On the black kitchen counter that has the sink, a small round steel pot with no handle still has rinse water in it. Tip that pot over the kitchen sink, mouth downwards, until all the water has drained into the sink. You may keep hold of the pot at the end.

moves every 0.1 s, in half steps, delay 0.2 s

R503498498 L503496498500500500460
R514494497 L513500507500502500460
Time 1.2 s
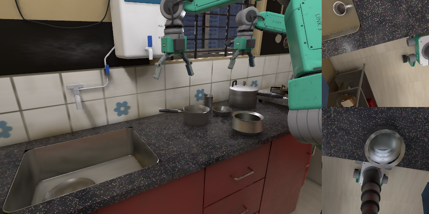C518 R595528467500600500591500541116e678495464 L512527409500600500591500541116e593462384

R528490493 L529506518500506500460
R548486491 L551510533500510500500
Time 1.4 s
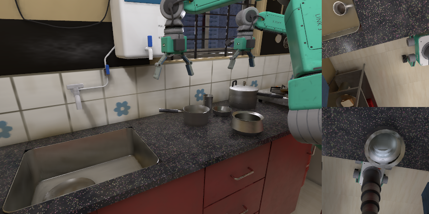C518 R595528467500600500591500541116e678495464 L512527409500600500591500541116e593462384

R567482488 L569516546500514500460
R577478486 L579522554500516500483e533500493
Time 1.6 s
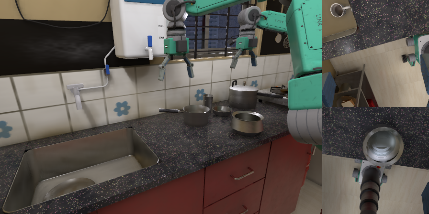C518 R599527466500600500591500541116e680494465 L515528412500600500592500538092e595462384

R581476484 L583524559500516500500e518488474
R582476482 L583526559502518499500e504484466
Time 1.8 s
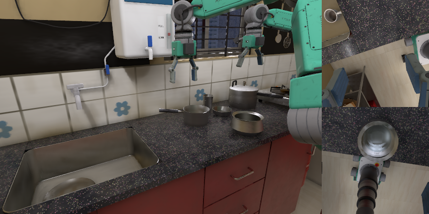C518 R606525465500600500591500541116e687492468 L523531418500600500594500533074e600463385

R582476482 L583528559501518497500e492486470
R580476483 L584530560501518497500e484488475
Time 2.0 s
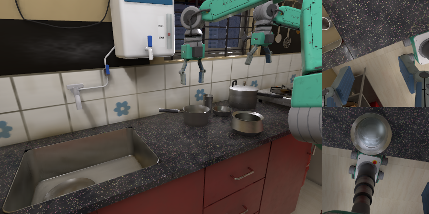C518 R615523464500600500591500541116e695490470 L532534424500600499596500527062e603462382

R581474484e571486504 L583530561502518499500e476490481
R578476484e573474491 L582530560502518499500e469492490
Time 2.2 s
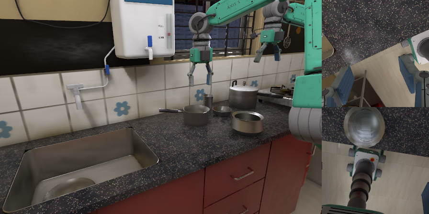C518 R624521462500600500591500541116e703489472 L541538431501600499598499520062e603461378

R572478485e566478491 L583530559501518497500e462496501
R557482487e550492495 L583532559503518496500e456500511
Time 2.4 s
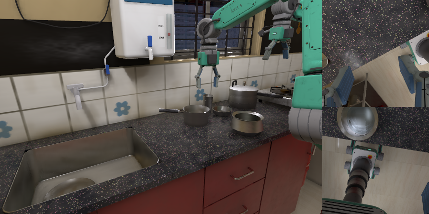C518 R632518461500600500591500541116e711487472 L550541438501600499599499513062e602459376

R542488493 L579536559503516496500e460508523
R525492495 L577538560501518497500e465514536
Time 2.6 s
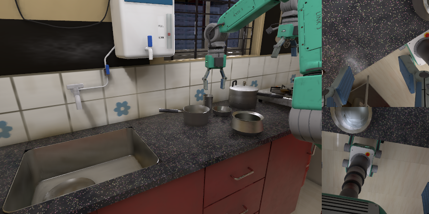C518 R640516459500600500591500541116e719484471 L559545445501600499600499506062e598459376

L578540557502518499500e473520545
L577544555502518499500e476524550
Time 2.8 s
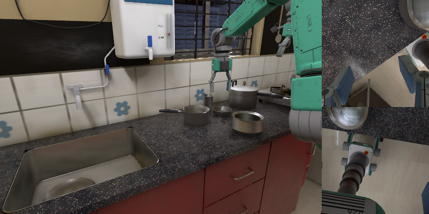C518 R644515459500600500591500541116e724484471 L568549451502600499600498500062e595459378

R500496496 L574550555501518497500e485532559
L566552548501516497500e485534559
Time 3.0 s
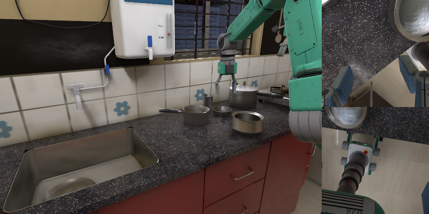C518 R644515459500600500591500541116e725484471 L577554458502600499600498493062e592461382

L557556539502514499500e490536556
L539552529502512499500e499532547
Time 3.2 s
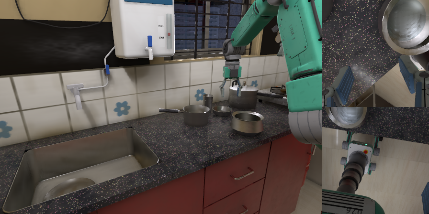C518 R644515459500600500591500541116e725484471 L585560464503600499599497486062e591464388

L522544515502510499500e500526537
L509528504502506499500e497516523
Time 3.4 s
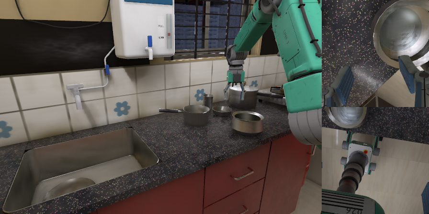C518 R644515459500600500591500541116e725484471 L591566468503600499598497481062e590468394

Le497508511
hold
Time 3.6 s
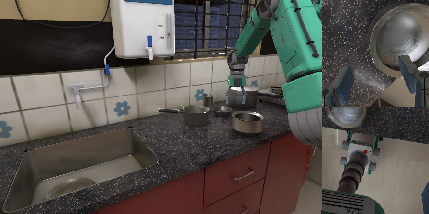C518 R644515459500600500591500541116e725484471 L593571470503600499597497478062e590471398

R498498497
hold
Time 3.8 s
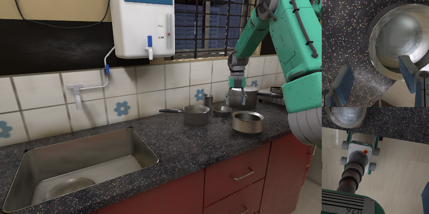C518 R644515459500600500591500541116e725484471 L593571470503600499597497478062e590471398

hold
L498498497
R499494494 L497496495
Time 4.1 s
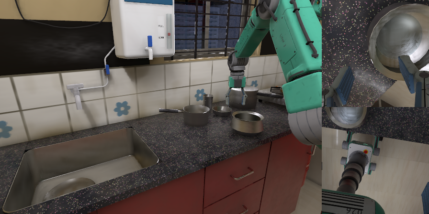C518 R644515459500600500591500541116e724484471 L593571470503600499597497478062e590471398

hold
hold
hold
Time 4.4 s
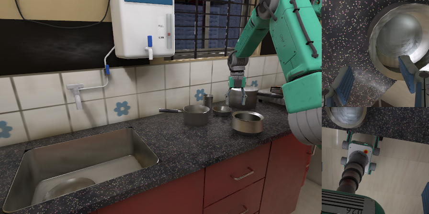C518 R644515458500600500591500541116e724484471 L593571470503600499597497478062e590471398

R498498497 L497526495
L495558491
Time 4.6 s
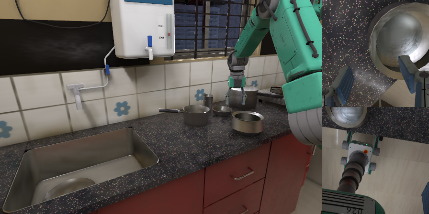C518 R644515458500600500591500541116e724484470 L592571470503600499597497478062e590471398

L496584493
L497592495500500500477
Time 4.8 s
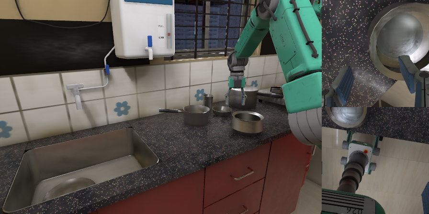C518 R644515458500600500591500541116e724484470 L592573469503600499597497478062e590472399

L498570497
L498534497502500499500
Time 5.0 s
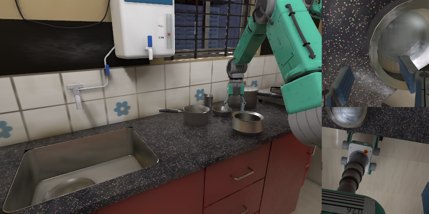C518 R644515458500600500591500541116e724484470 L592583469503600499597497478062e589475403

L500510496
hold
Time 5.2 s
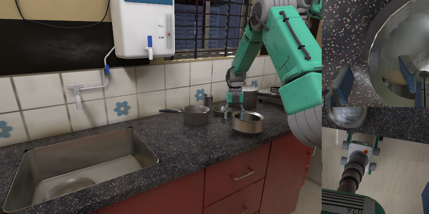C518 R644515458500600500591500541116e724484470 L592592469503600498597497478062e589479407

hold
L499496498500500500461
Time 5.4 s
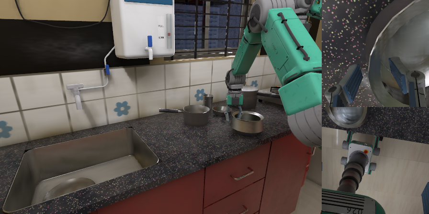C518 R644515458500600500591500541116e724484470 L592593469503600499597496478039e589480408

hold
hold
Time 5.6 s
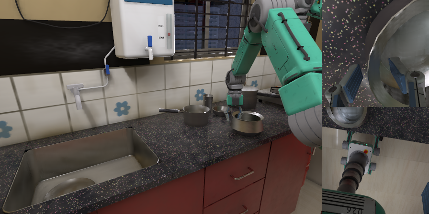C518 R644515458500600500591500541116e724484470 L592593469503600499597497478039e589479408

hold
L499494498
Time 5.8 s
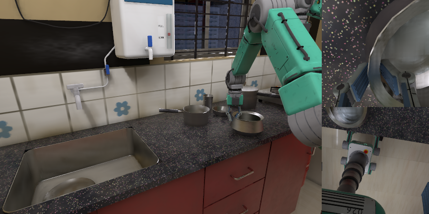C518 R644515458500600500591500541116e724484470 L592593469503600499597497477004e589480408

L499482498
L499466498
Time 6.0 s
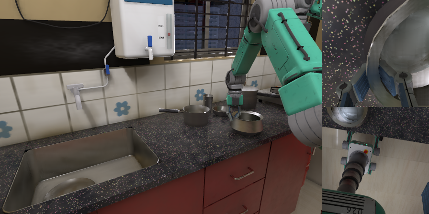C518 R644515458500600500591500541116e724484470 L592593469503600499597497478004e589480408

L501450497
L500444496
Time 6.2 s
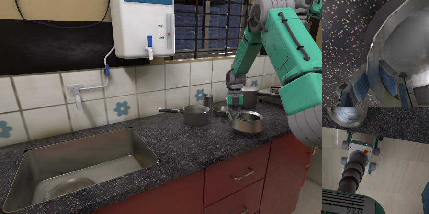C518 R644515458500600500591500541116e724484470 L592592469503600499597497478004e589479407

L498460497
L499484498
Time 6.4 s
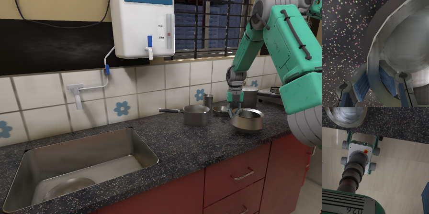C518 R644515458500600500591500541116e724484470 L592588469502600499597497477004e589477405

hold
hold
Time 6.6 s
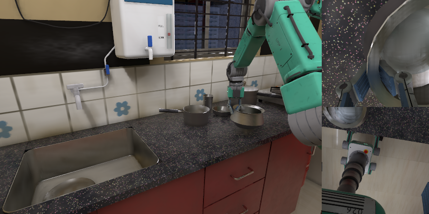C518 R644515458500600500591500541116e724484470 L592583469503600499597497478004e589475403

hold
hold
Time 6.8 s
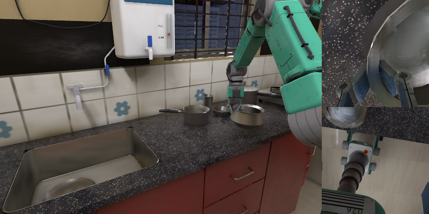C518 R644515458500600500591500541116e724484470 L592583469503600499597497478004e589475403

hold
L501494497
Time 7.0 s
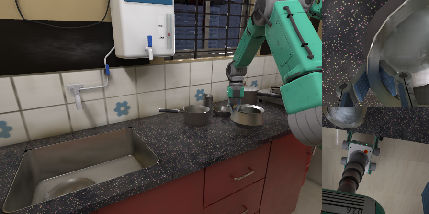C518 R644515458500600500591500541116e724484470 L592583469503600499597497478004e589475403

L501494497500500496500
hold
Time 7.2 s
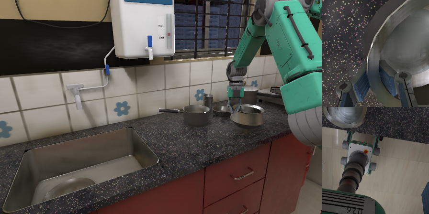C518 R644515458500600500591500541116e724484470 L592583469503600499597497478004e589475403

hold
L481494487500498500500
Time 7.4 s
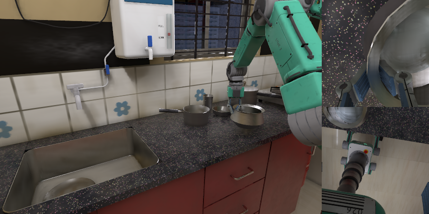C518 R644515458500600500591500541116e724484470 L592583469503600499597497478004e589475403

L459494477500494500500
L436494467501490497500
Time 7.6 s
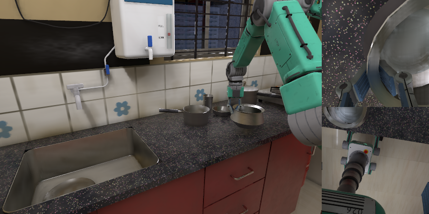C518 R644515458500600500591500541116e724484470 L592583469504600499597496478004e588475403

L418494461501488497500
L410494454499488498500
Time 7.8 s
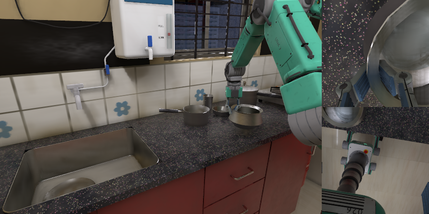C518 R644515458500600500591500541116e724484470 L588583467503600499598497480004e587474401

L406492452499486498500
L404492451499484498500
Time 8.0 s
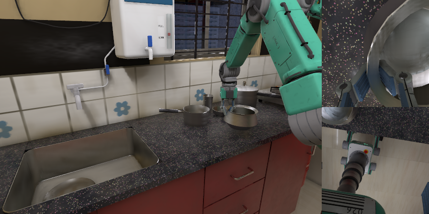C518 R644515458500600500591500541116e724484470 L579583463504600500599497484004e582472399

L404492451499486498500
L405492450499486498500e457496476
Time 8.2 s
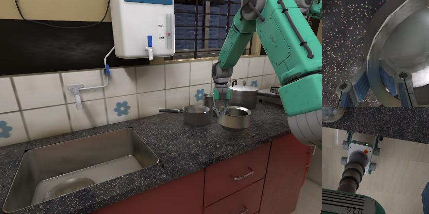C518 R644515458500600500591500541116e724484470 L569583458504600500599496489004e576471396

L405490450500484500500e459498477
L406490452500484500500e453500474
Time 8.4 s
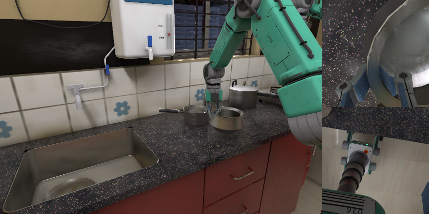C518 R644515458500600500591500541116e724484470 L558583453504600500600496495004e570470392

L406490452500484500500e448504472
L406490452500484500500e448506472
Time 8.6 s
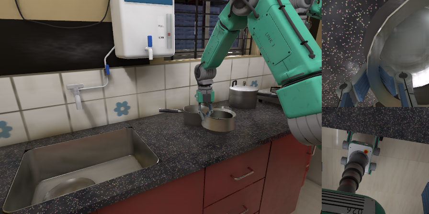C518 R644515458500600500591500541116e724484470 L548582447504600500600496501004e566469389

L406490452500484500500e450508473
L408488451500484500500e450510473
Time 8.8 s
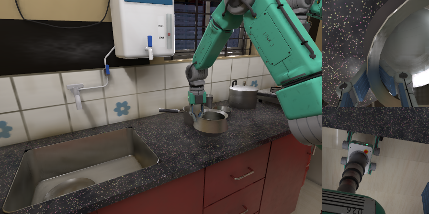C518 R644515458500600500591500541116e724484470 L537582442504600500600496507004e561469385

L408488451499484498500
L408488451500484500500
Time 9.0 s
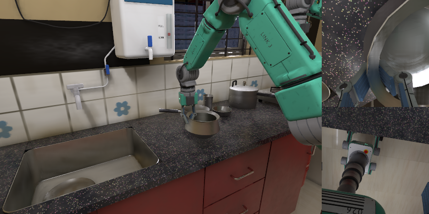C518 R644515458500600500591500541116e724484470 L527581437504600500599496513004e555469382

L408488451500484500500
L409486452499484503500
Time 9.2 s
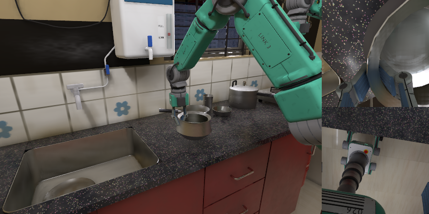C518 R644515458500600500591500541116e724484470 L516581432504600500598496519004e550470378

L411486451499484503500
L411486451498484505500
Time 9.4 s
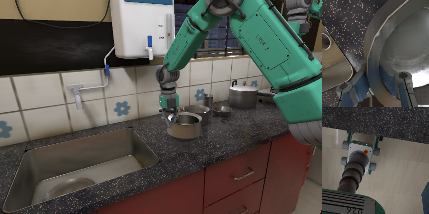C518 R643515458500600500591500541116e724484470 L506580426504600501597496525004e545471375

L410484450498482505500
L410482450498482505500
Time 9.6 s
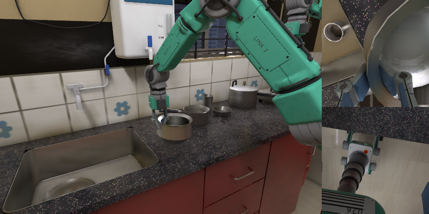C518 R643515458500600500591500541116e724484470 L495579421503600500595497531004e541473372

L410482450497484506500
L411484451496484509500
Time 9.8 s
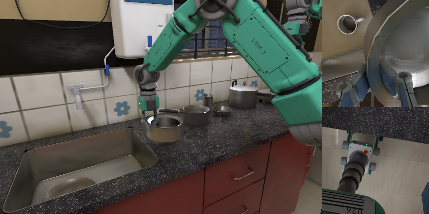C518 R643515458500600500591500541116e724484470 L485578415500600499593500537004e538474370

L411482451496482509500
L412480449495482512500
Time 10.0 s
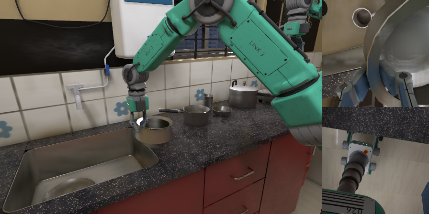C518 R643515458500600500591500541116e725484470 L474577410498600498590502543004e535477369

L412480449493482513500
L413478450492482514500
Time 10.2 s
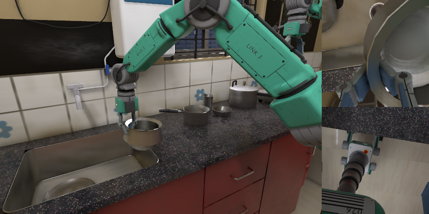C518 R643515458500600500591500541116e725484471 L464576404495600496587506549004e531479368

L413476450490482515500
L411472451488480516500
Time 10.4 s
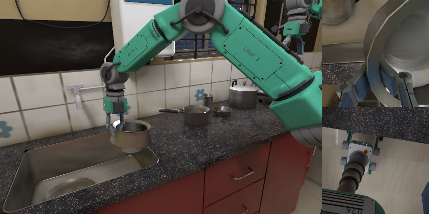C518 R643515458500600500591500541116e725484471 L454575399490599493583512554004e528482369

L411472451486480517500
L413470450484480520500
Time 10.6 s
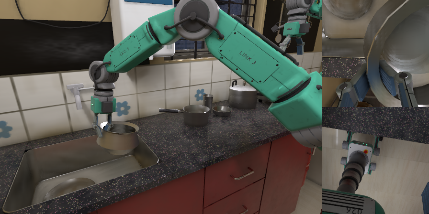C518 R643515458500600500591500541116e725484471 L444573393486598488578519559004e525486370

L421468453480482522500
L434464457477482524500
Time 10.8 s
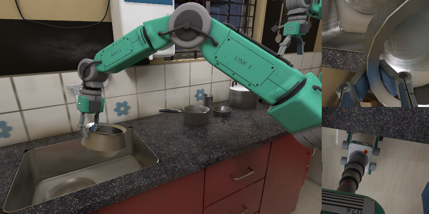C518 R644515458500600500591500541116e725484471 L433570388481596481572526564004e521492372

L453466465476484523500
L476470477475484521500
